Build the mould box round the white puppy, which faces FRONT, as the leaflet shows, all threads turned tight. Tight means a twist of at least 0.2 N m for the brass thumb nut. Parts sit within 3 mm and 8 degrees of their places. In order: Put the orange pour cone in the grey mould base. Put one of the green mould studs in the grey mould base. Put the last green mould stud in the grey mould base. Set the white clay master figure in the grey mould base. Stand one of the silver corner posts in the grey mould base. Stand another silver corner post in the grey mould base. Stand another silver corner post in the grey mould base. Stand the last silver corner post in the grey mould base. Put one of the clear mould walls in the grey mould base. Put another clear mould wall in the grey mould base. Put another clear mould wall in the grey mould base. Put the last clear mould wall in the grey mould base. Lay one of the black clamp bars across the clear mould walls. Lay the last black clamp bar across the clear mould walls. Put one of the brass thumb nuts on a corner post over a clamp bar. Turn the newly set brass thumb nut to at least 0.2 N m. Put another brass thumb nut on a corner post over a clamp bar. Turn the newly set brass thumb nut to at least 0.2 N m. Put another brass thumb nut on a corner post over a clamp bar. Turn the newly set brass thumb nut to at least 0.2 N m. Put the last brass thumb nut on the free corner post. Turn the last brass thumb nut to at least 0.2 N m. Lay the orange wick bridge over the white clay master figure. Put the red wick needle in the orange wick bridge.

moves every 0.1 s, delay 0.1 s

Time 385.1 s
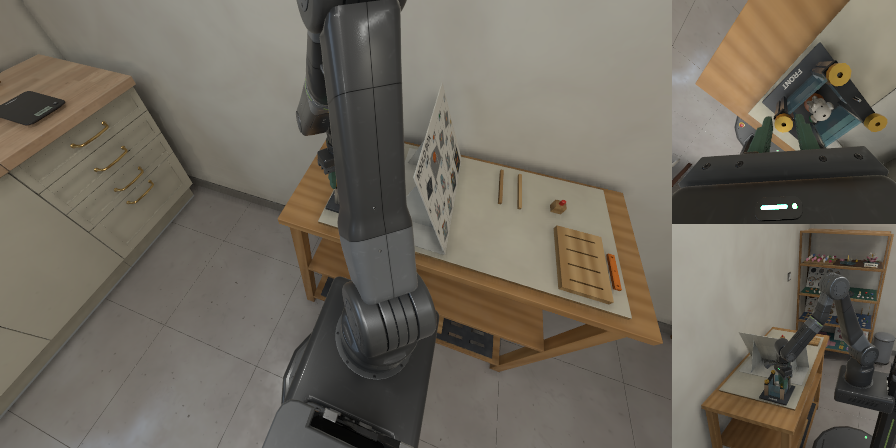C555 R501654394500600500576500565032e501520340

R501499499500443500500
R501499499500443500500
R501500499500443500500
R500499499500443500500
R500499499500443500500
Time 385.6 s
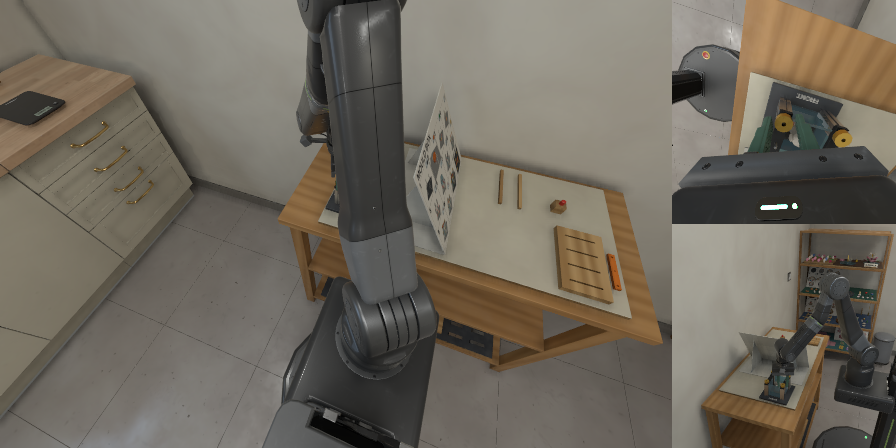C555 R501654394500600500478500598032e501520341

R500499499501443500500
R501500500501443500500
R501499499500445500468
R501499499500455500500
R500499499500467500500
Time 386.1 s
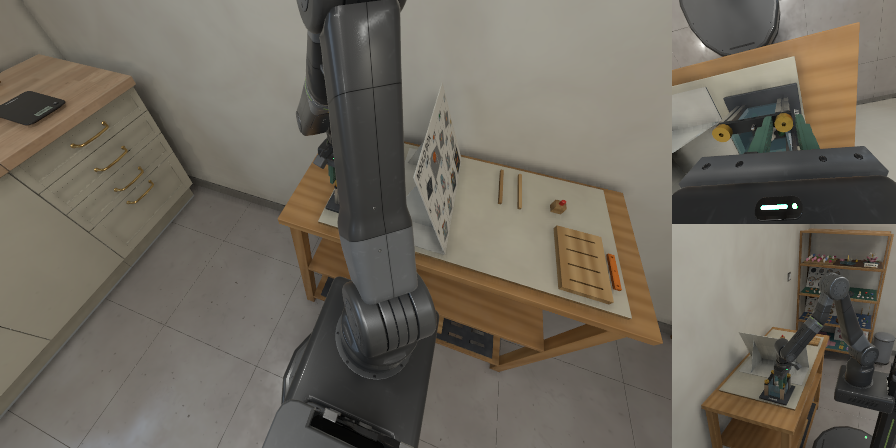C555 R501654394500600500408500538032e501520340

R500500499500482500500
hold
hold
hold
hold
R501500499500511500500
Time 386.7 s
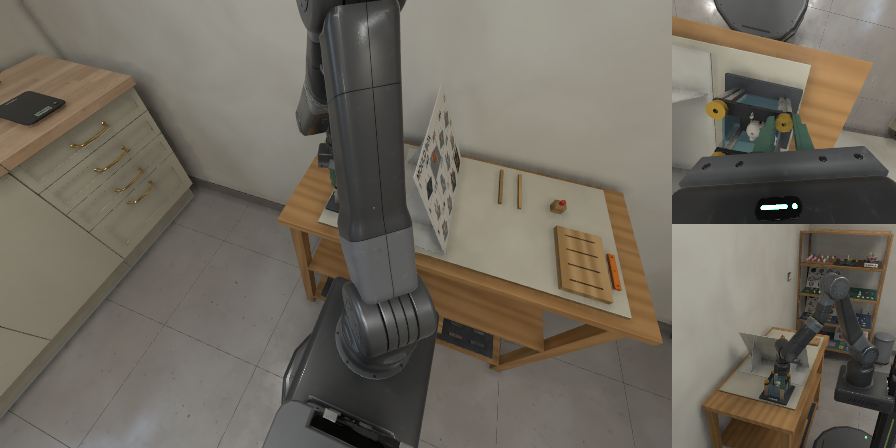C555 R501654394500600500400500508023e501520340

R501500499500525500500
R501500499500539500500
R501500499500549500500
R501500499500553500500
R501500499500554500500
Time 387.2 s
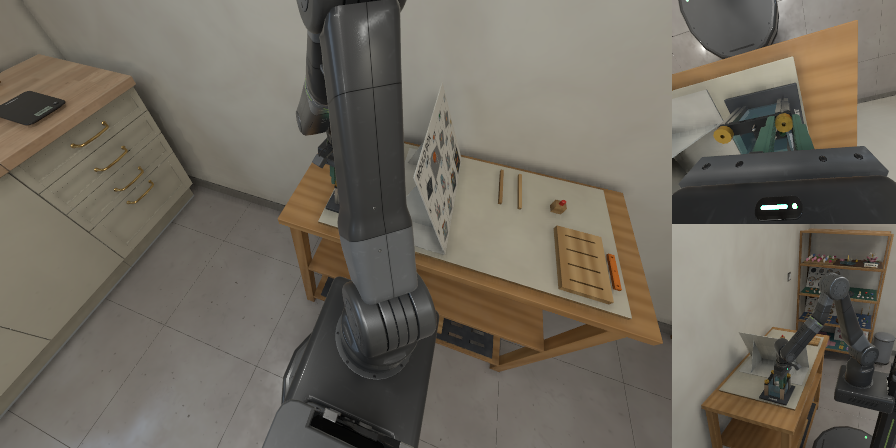C555 R501654394500600500425500566023e501520341

R500500499500554500500
R500499499501555500500
R500499499501555500500
R500499499500554500500
R501499499500554500500
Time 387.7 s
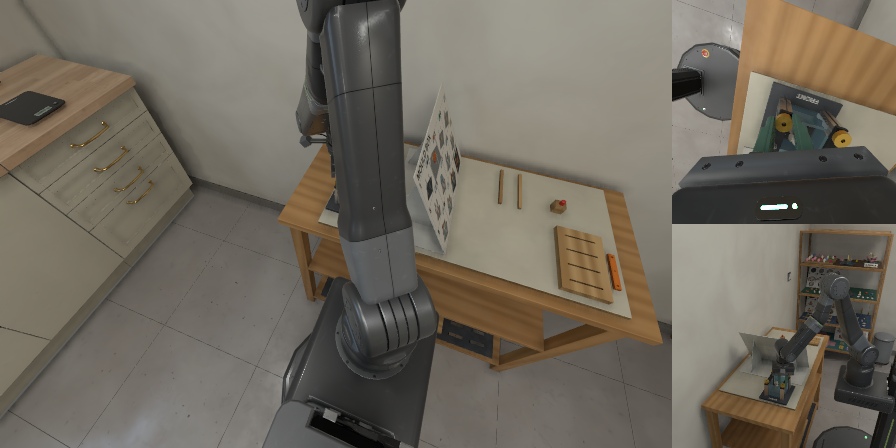C555 R501654394500600500518500598023e501520340

R501499500500555500500
R501499500500555500500
R500499500501554500500
R500499500501554500500
R501499500501555500500
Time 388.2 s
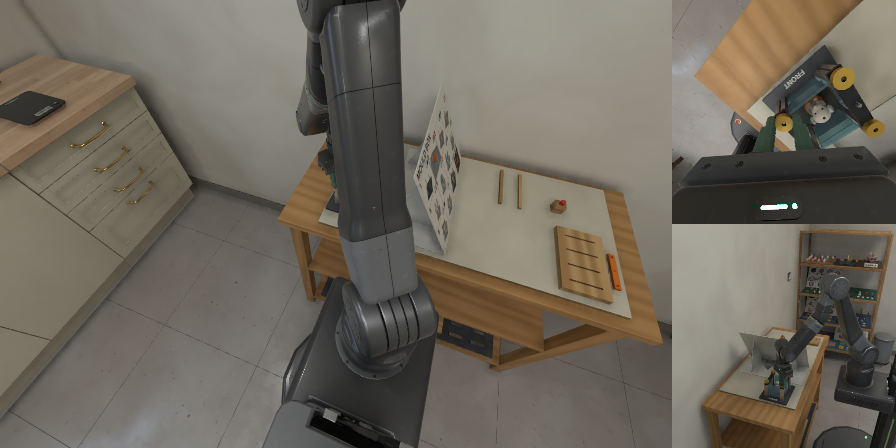C555 R501654394500600500589500545023e501520341

R501499500501555500500
R501499500500554500500
R501499500500554500500
R501499500501555500500
R501499500501555500500
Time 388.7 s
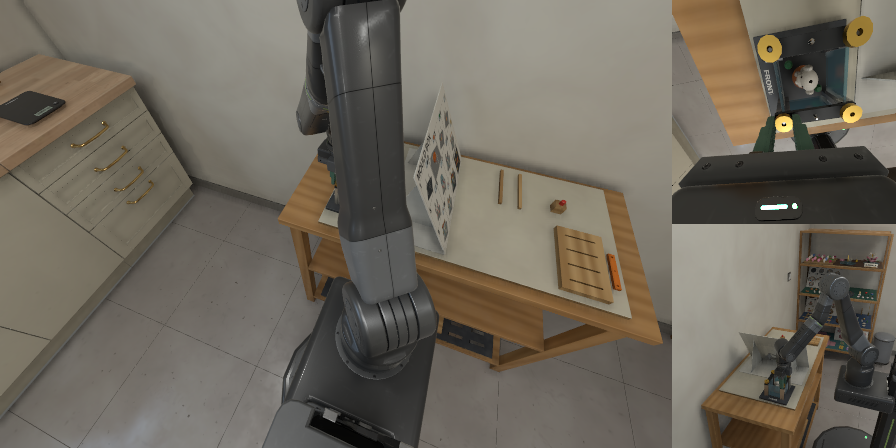C555 R501654394500600499585500447023e501520341

R501499499501554500500
R500499499500544500500
R500499499500532500500
R500499499500527500500
R500499499500525500500
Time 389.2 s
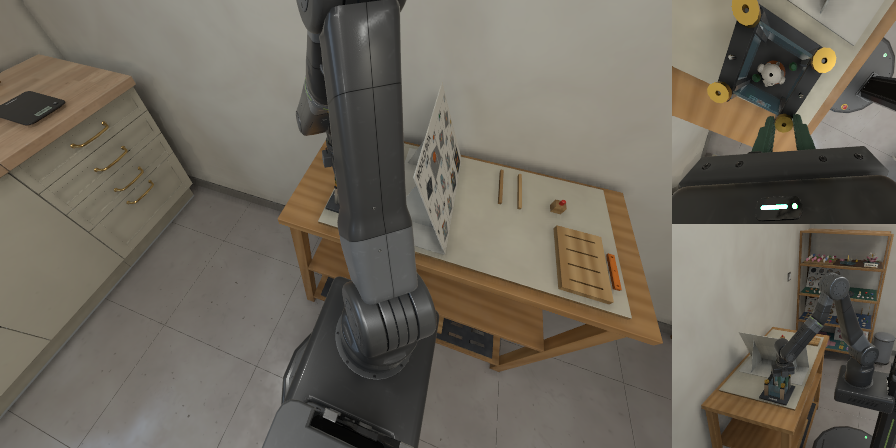C555 R501654394500600500511500401025e501520340

R500499499500519500500
R501500500501512500500
R501500500501507500500
hold
hold
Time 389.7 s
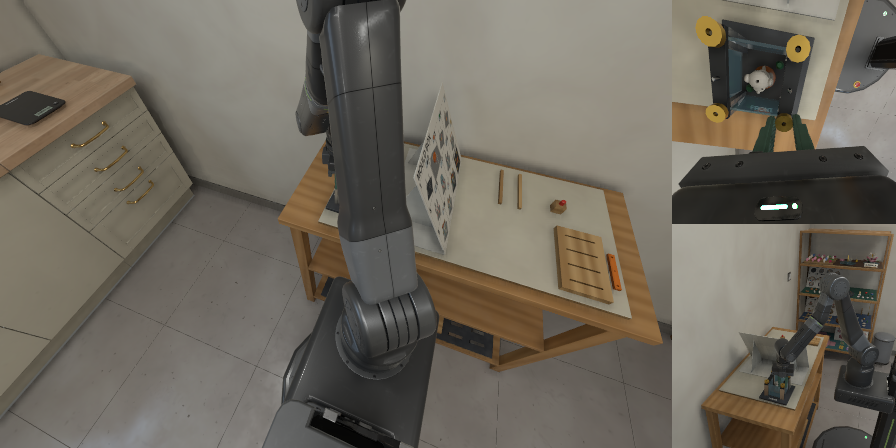C555 R501654394500600500487500401024e501520341

R501499499500501500510
hold
hold
hold
hold
hold
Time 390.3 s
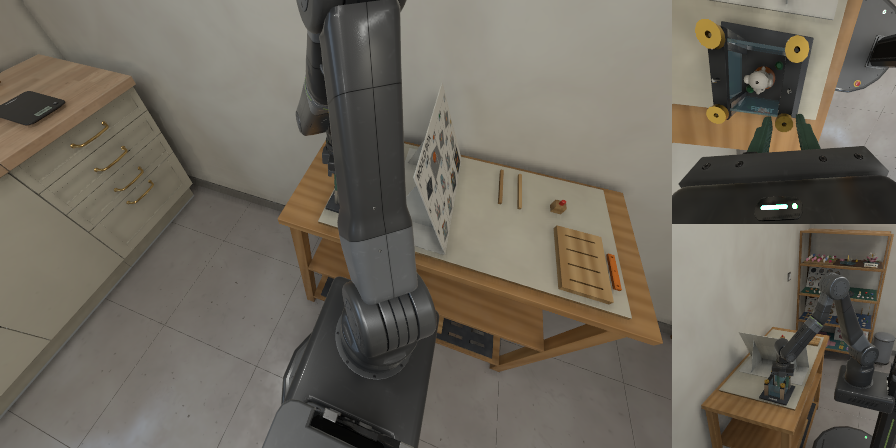C555 R501654394500600500486500401034e501520340

R501491499
R502481499
R510468496500498500500
R520458493500496500489
R533455489500493501500
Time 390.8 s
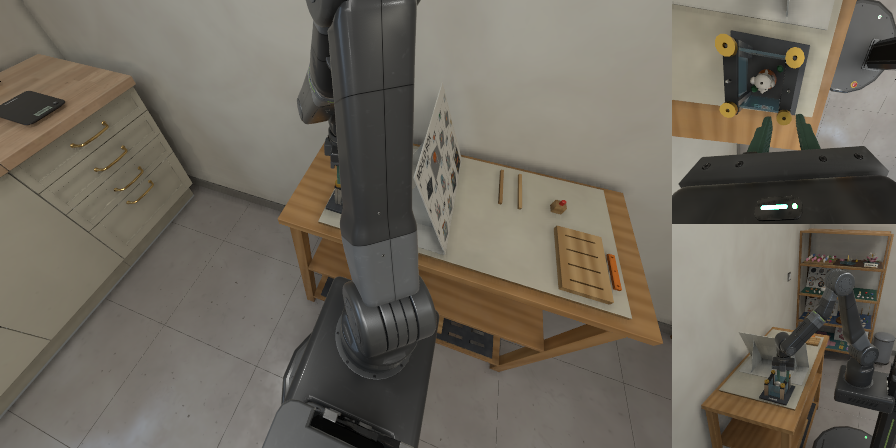C555 R504644393500600500488500401034e504516334

R542458486500491500500
R546460484500491500500
R547460484500491499500
R547460485499490499500
R547460485499490499500
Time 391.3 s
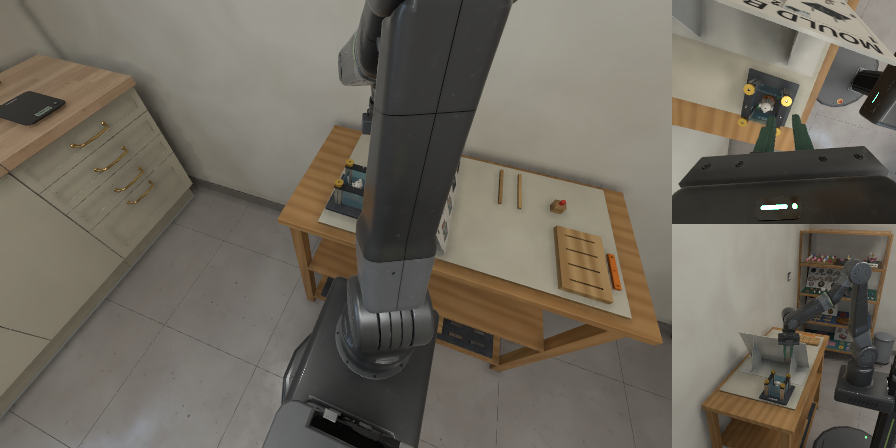C555 R527621386500600501504501400023e516507314

R548461485500490499500
R549463484500490499500
R552467483499490500500
R555473483499489500500
R557482483499488499500
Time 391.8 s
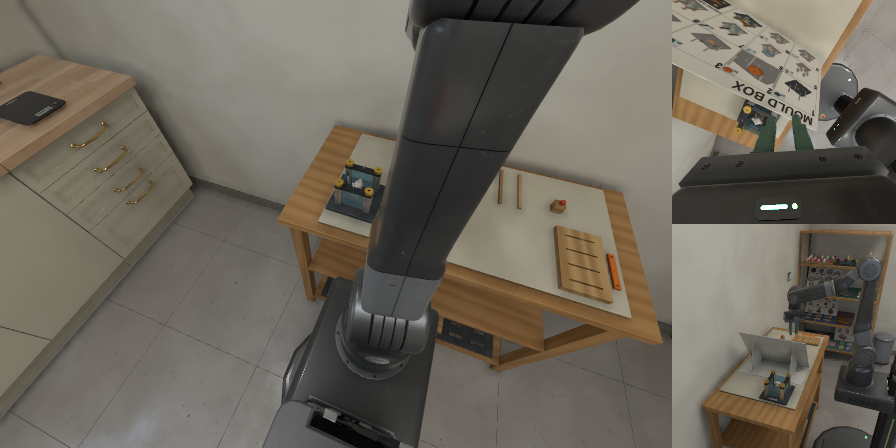C555 R556600377499600501525501403023e521505299

R559489482500488499500
R560499481500488499500
R560508481499488499500
R559516482499488499500
R557523483499488499500
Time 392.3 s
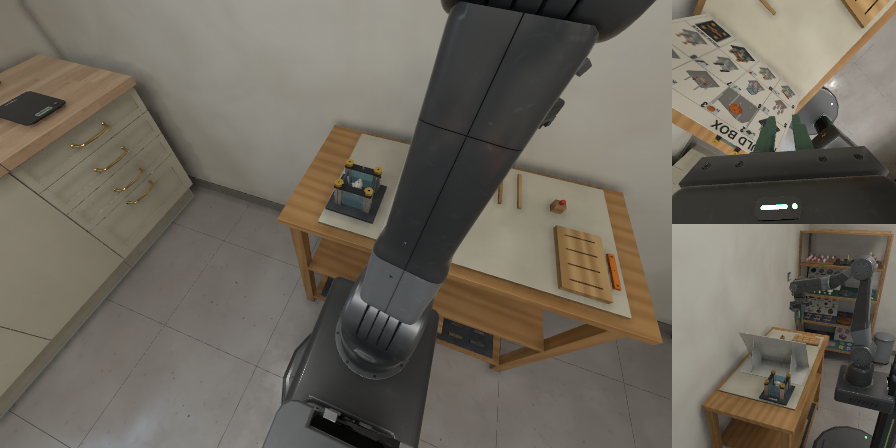C555 R585599368499600500544501410023e527506303

R555529483500489499500
R553532484500489499500
R552533484500489499500
R552534484500489499500
R552534483500490499500
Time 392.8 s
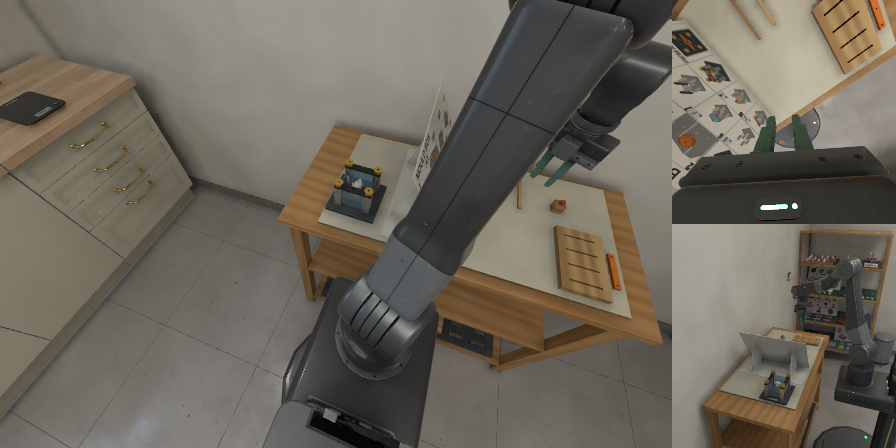C555 R617617358499600501564501423023e549512316

R552534483500490499500
R552534484500489499500
R551534484499489499500
R551534484499489499500
R551534484500489499500
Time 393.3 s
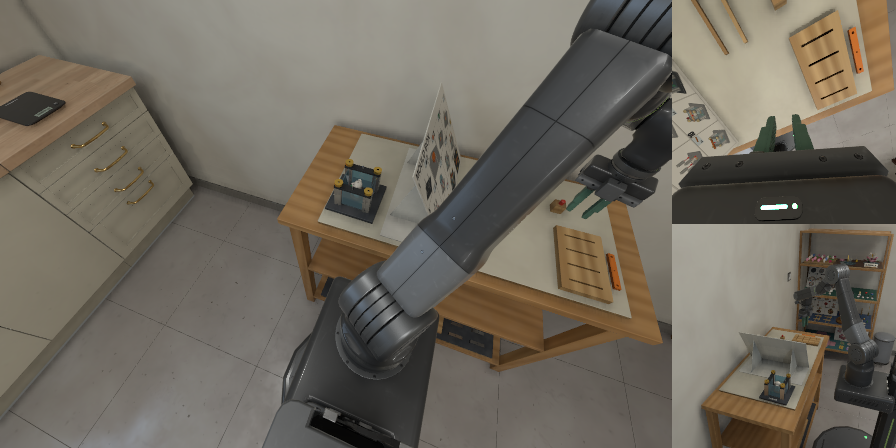C555 R645635349499600500578501437023e573525322

R551534483500489499500
R551534483500490499500
R551534484500490499500
R551534484500489499500
R550534484500489499500
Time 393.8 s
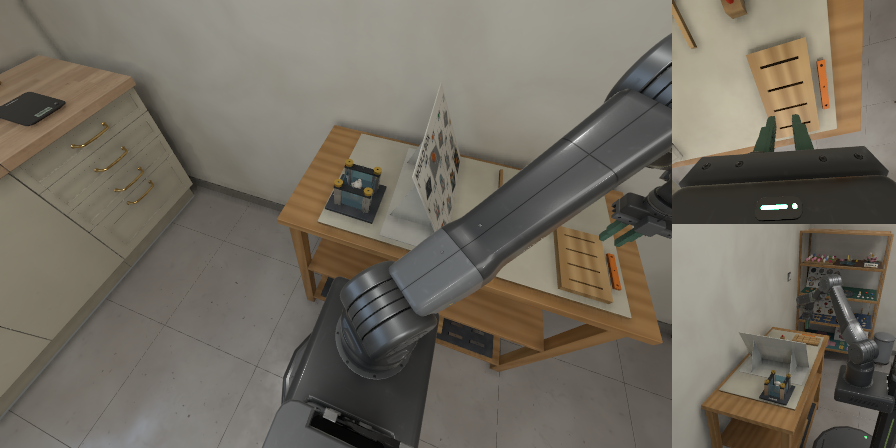C555 R673653340499600500589501454023e596546323

R547534485500490499500
R536534489500493499500
R523533493500495499500
R511526496
R503517498
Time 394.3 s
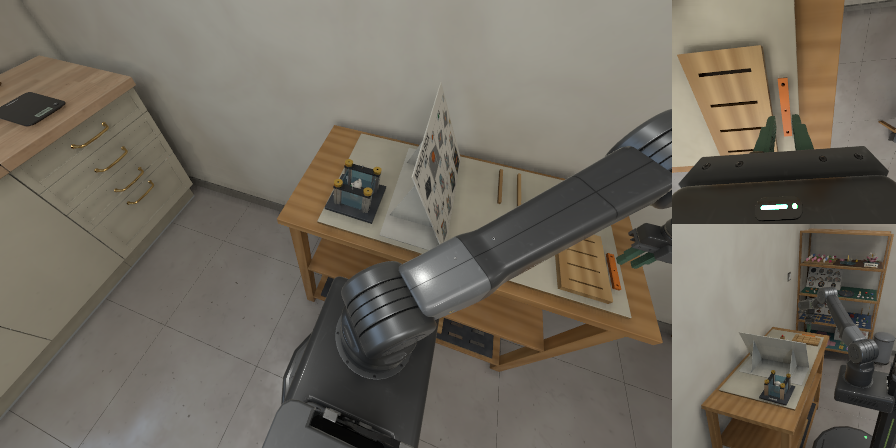C555 R690670335499600500594500465023e609566322

R500507500
R499502500
hold
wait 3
R498498500
hold
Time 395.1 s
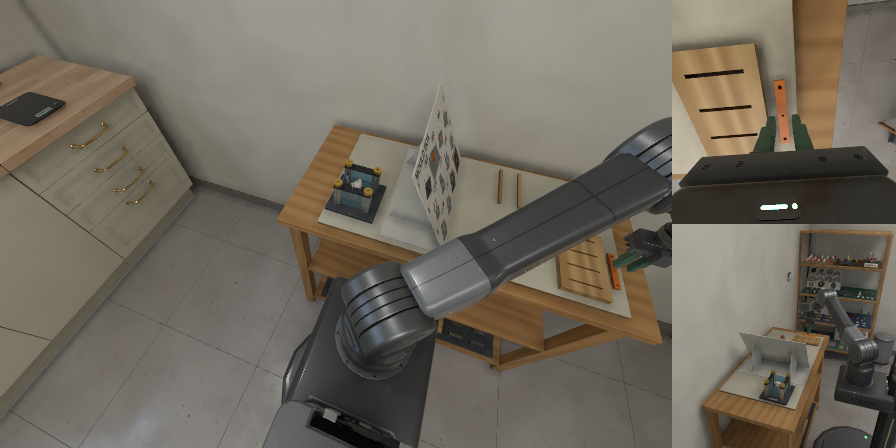C555 R690672335500600500594500465023e610568322

hold
R498499500
hold
hold
R499499499
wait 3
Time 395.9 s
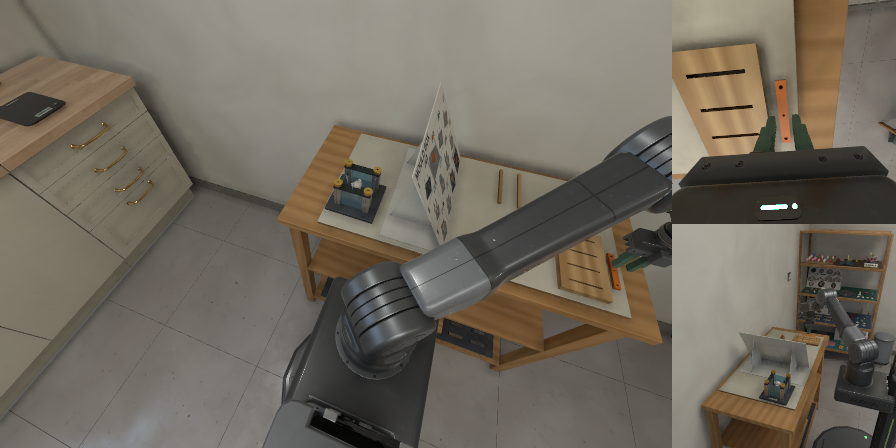C555 R690672335500600500594500465023e610567322

hold
R499503499
R499508499
R499513499
R499514499
R499511499
R499506499
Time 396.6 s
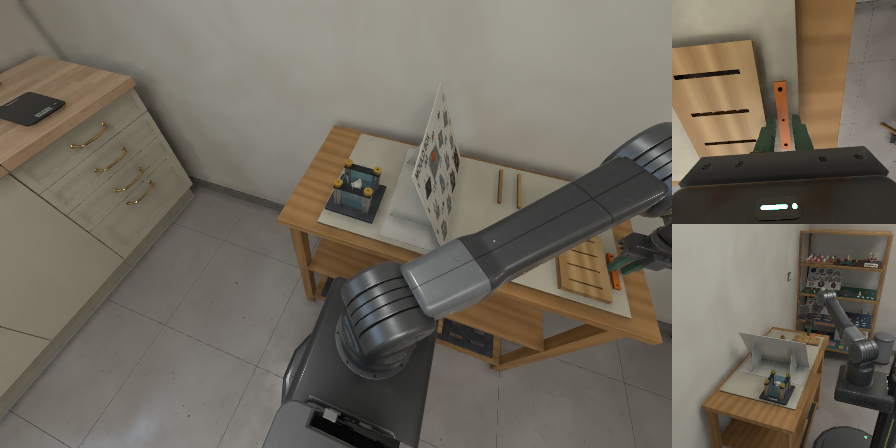C555 R690677335500600500594500465023e611570323

hold
R498500500
R498499500501500500477
hold
hold
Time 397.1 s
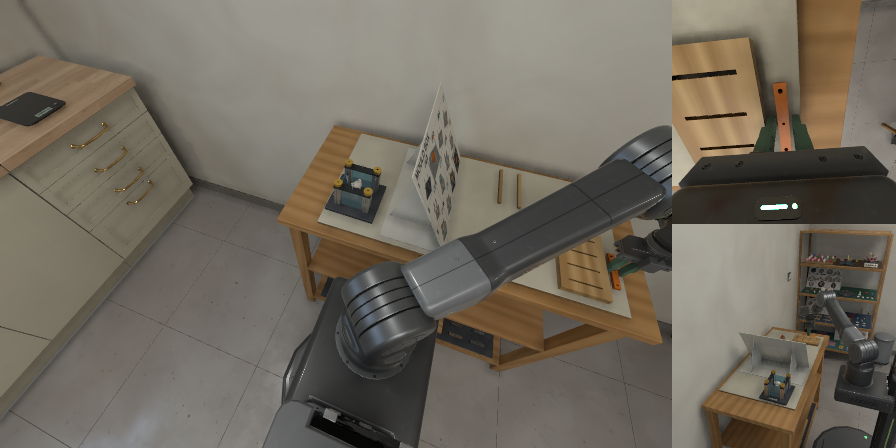C555 R690679335500600500594500465023e612571323

hold
hold
hold
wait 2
R499490500
R498479500
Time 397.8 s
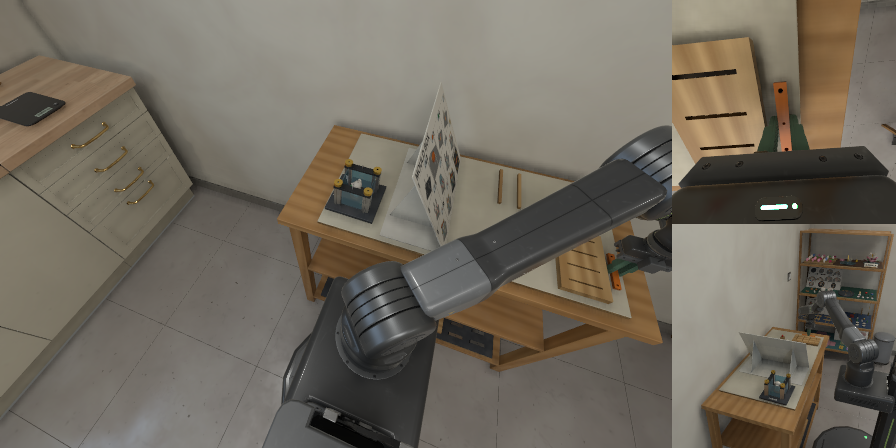C555 R690678335500600500594500465015e611571322

R496463501
R492450502
R485442505
R477443507
R468448511
